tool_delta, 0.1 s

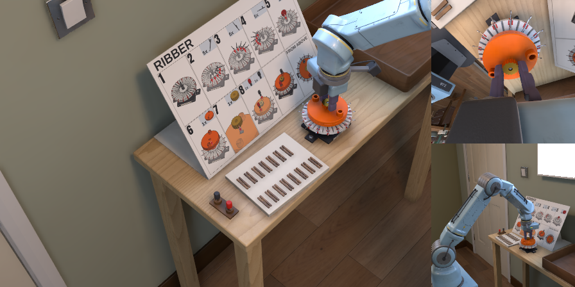R 174 1042 970, -1 100 1, -44 -1 90, 24. Camera 1887, -6 77 64, 100 8 0

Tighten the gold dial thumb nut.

R506501500500499557476
